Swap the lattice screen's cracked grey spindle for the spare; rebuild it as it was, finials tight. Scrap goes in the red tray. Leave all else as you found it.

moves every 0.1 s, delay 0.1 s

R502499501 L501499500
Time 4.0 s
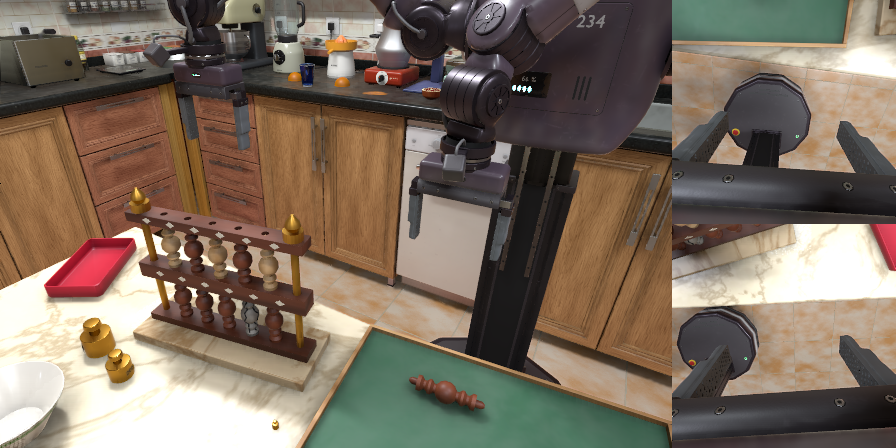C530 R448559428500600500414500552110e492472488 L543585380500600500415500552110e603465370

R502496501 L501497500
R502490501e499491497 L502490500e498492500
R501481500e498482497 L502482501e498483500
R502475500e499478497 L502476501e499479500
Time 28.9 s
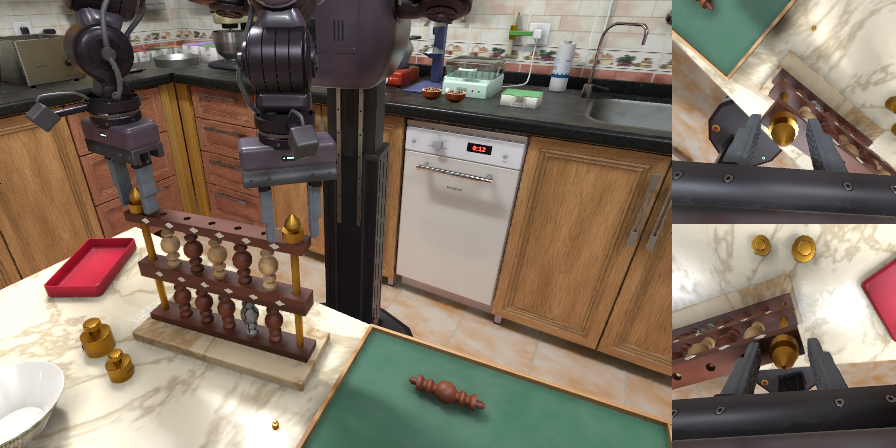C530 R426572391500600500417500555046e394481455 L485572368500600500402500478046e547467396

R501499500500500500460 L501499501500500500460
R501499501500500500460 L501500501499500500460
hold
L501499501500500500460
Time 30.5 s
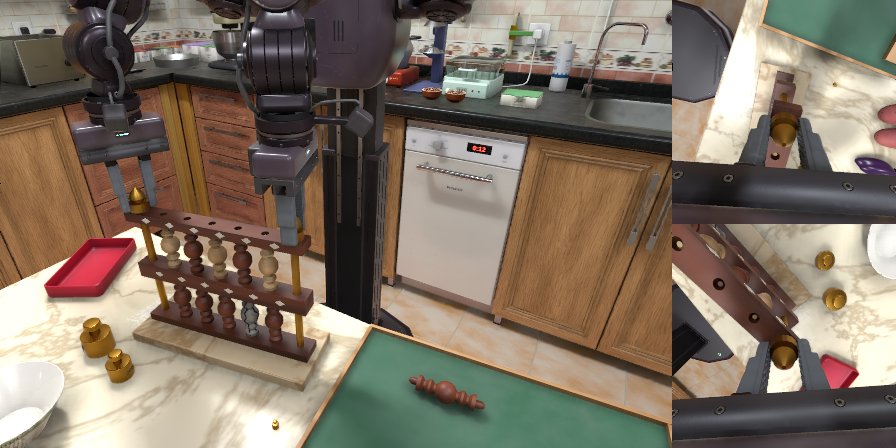C530 R426572391500600500420500440026e397474455 L485572368501600500488500401027e550475392

R501499501500446500500e505497497 L500498501499446501500
R501499501500446500500e500504497 L500498501499446501500e499504499
R501499501500447500500 L500498501499447501500
R501499501500447500500e502501497 L500498501499447500500e498502500
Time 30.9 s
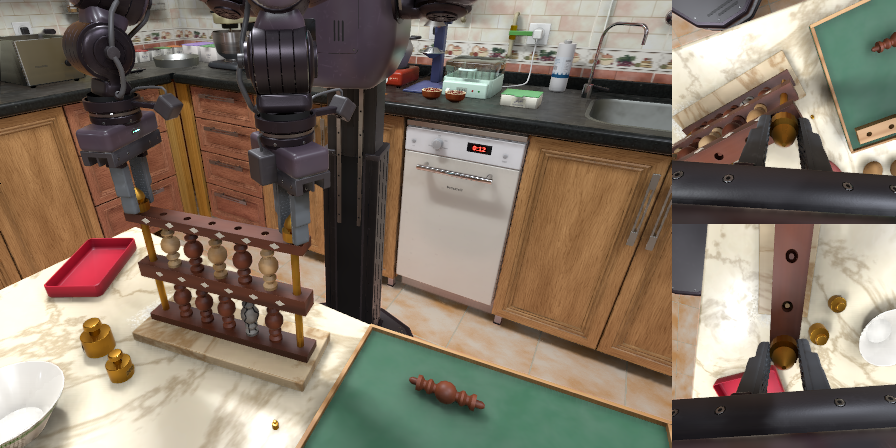C530 R426572391500600500490500401026e399471455 L485572368500600500564500423027e552479391

R501499501500446500500 L500498501499446500500e496499500
R501499501500446500500e501503497 L500498501499446500500e497499500
R501499501500446500500e500506497 L501498501500446500500e497499500
R501499501500446500500e502504497 L501498501500446500500e497499500
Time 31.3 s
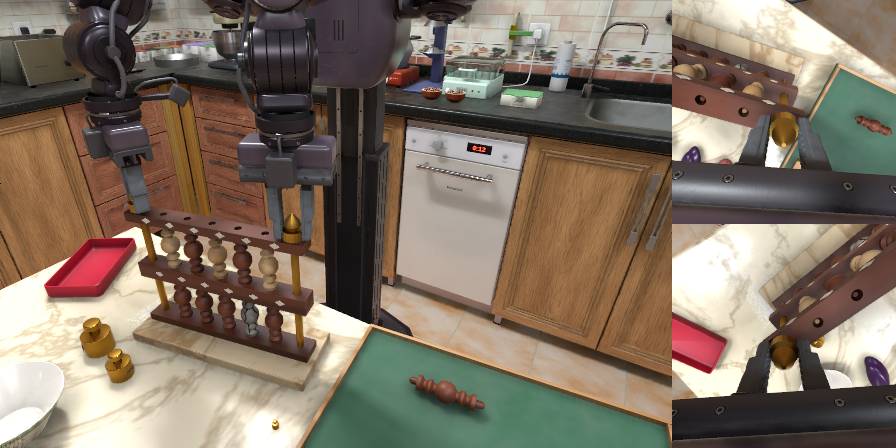C530 R426572391500600500566500425026e399470455 L485572368500600500600500496027e552479391

R501499501500447500500e502504497 L501498501500447500500e497500500
R501499501500447500500 L501498501500447500500e497500500
R501499501500446500500e503501496 L501498501500446500500e497499500
R501499501500446500500e502503496 L501498501500446500500
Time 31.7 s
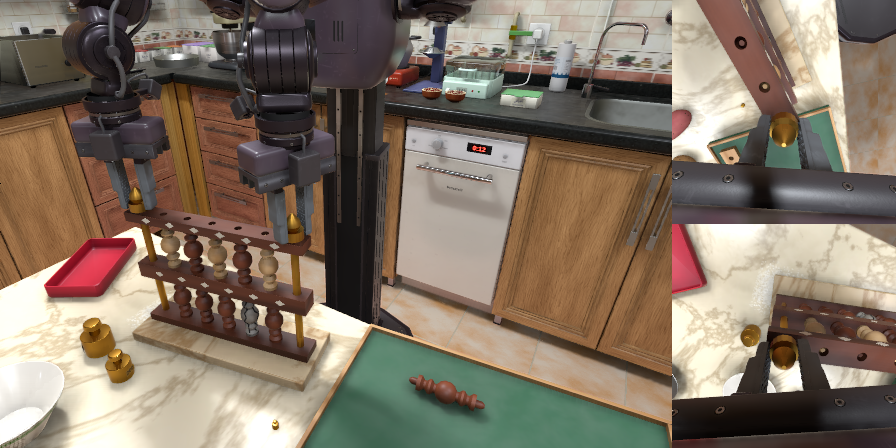C530 R426572391500600500600500498026e399470455 L485572368500600500572500570027e552479391

R501499501500447500500e502504496 L501498501500446500500e497501500
R501499501500446500500 L501498501500446500500e497500500
R501499501500446500500e503502496 L501498501499446500500e497499500
R501499501500446500500e501505496 L501498501499446500500e497501500
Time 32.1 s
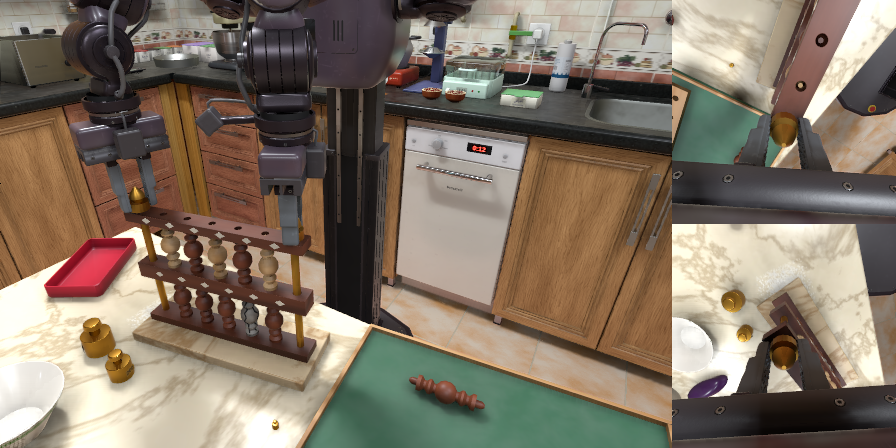C530 R426572391500600500569500572026e399470455 L485572368500600500497500600027e552479391

R501499501500447500500e502503497 L501498501500447500500e497499500
R501499501500447500500 L501498501499447500500
R501499501500446500500 L501498501499446500500e499507498
R501499501500451500500 L501498501500451500500
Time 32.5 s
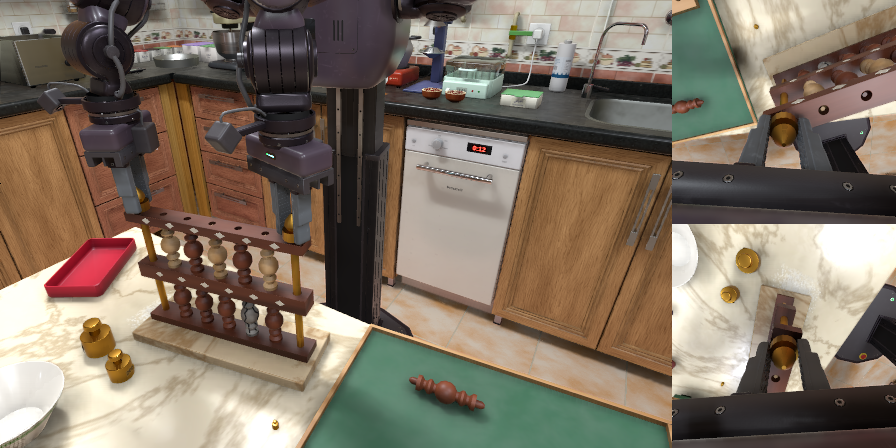C530 R426572391500600500495500600026e400470455 L485572368500600500425500566027e552480391

R501499501500459500500 L501498501499459500500e497500500
R501499501500471500500 L501498501499471500500
R501499501500487500500 L501498501500487500500
hold
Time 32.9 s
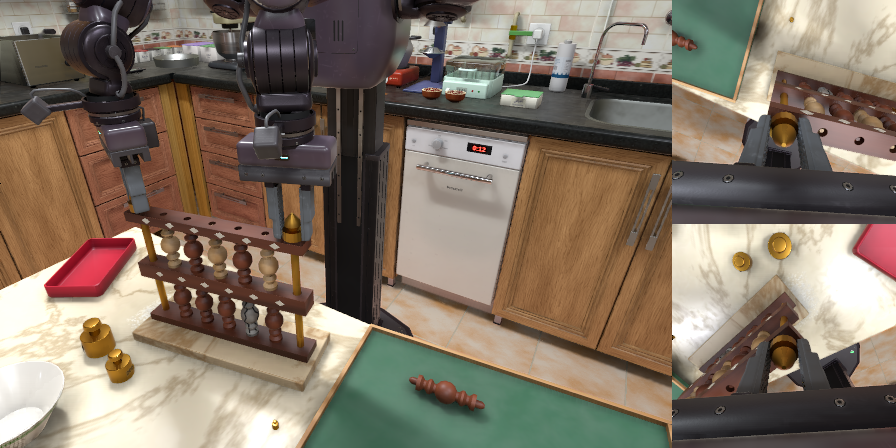C530 R426572391500600500444500583026e403465455 L485572368500600500402500518027e553481391

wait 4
L501497501
hold
hold
R501499501500500500519 L501497501500500500519
hold
hold
hold
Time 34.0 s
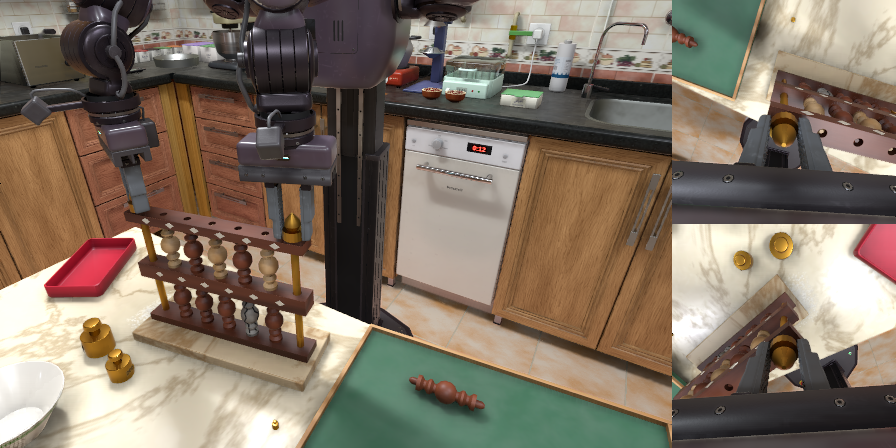C530 R426572391500600500444500583026e403465455 L485572368500600500402500517027e553481391

hold
hold
hold
hold
